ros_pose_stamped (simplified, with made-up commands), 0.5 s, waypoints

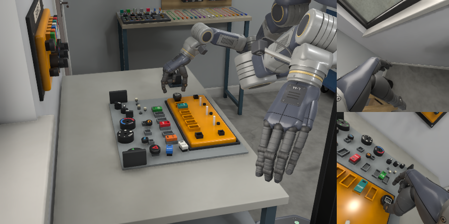R 480 -299 83, 1 6 -100, 100 1 1, 37, tips 15 11 124, 15 82 125, 7 44 69, -10 41 61, -22 40 56. L 472 505 283, 0 0 -100, -73 -68 0, 96, tips 15 12 123, 21 -106 124, 4 -106 125, -13 -107 122, -28 -104 102. Base. Camera 785 1051 673, -18 -88 -45, -98 21 -1
right_pose: {position: {x: 0.4798, y: -0.2995, z: 0.0831}, orientation: {x: -0.704, y: -0.710, z: -0.026, w: 0.017}}
right_gripper: {position: 0.0370}
right_thumb: {thumb_x: 0.0152, thumb_y: 0.0110, thumb_z: 0.1241}
right_index: {index_x: 0.0147, index_y: 0.0824, index_z: 0.1251}
right_middle: {middle_x: 0.0067, middle_y: 0.0437, middle_z: 0.0689}
right_ring: {ring_x: -0.0099, ring_y: 0.0411, ring_z: 0.0610}
right_little: {little_x: -0.0218, little_y: 0.0398, little_z: 0.0557}
left_pose: {position: {x: 0.4718, y: 0.5050, z: 0.2828}, orientation: {x: -0.916, y: 0.401, z: 0.001, w: 0.001}}
left_gripper: {position: 0.0960}
left_thumb: {thumb_x: 0.0151, thumb_y: 0.0120, thumb_z: 0.1231}
left_index: {index_x: 0.0211, index_y: -0.1057, index_z: 0.1242}
left_middle: {middle_x: 0.0040, middle_y: -0.1062, middle_z: 0.1253}
left_ring: {ring_x: -0.0125, ring_y: -0.1069, ring_z: 0.1215}
left_little: {little_x: -0.0281, little_y: -0.1044, little_z: 0.1022}
base: {forward: 0.0000, left: 0.0000, turn_left: 0.000}

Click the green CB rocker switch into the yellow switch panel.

right_pose: {position: {x: 0.5522, y: -0.2593, z: 0.0656}, orientation: {x: -0.732, y: -0.682, z: -0.002, w: 0.002}}
right_gripper: {position: 0.0374}
right_thumb: {thumb_x: 0.0154, thumb_y: 0.0104, thumb_z: 0.1240}
right_index: {index_x: 0.0148, index_y: 0.0830, index_z: 0.1251}
right_middle: {middle_x: 0.0060, middle_y: 0.0434, middle_z: 0.0742}
right_ring: {ring_x: -0.0099, ring_y: 0.0409, ring_z: 0.0650}
right_little: {little_x: -0.0218, little_y: 0.0396, little_z: 0.0584}
left_pose: {position: {x: 0.4730, y: 0.5055, z: 0.2819}, orientation: {x: -0.916, y: 0.401, z: 0.001, w: 0.000}}
